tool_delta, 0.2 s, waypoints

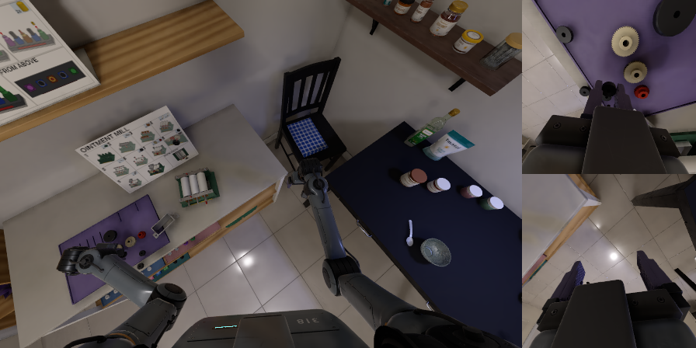R 188 824 265, 0 100 0, 100 0 6, 94. L -614 846 -54, 0 100 0, 3 0 100, 25. Base. Camera 921, 0 93 36, 100 0 0

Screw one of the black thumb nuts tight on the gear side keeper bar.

R500501500 L464541485500500469475 B500500500
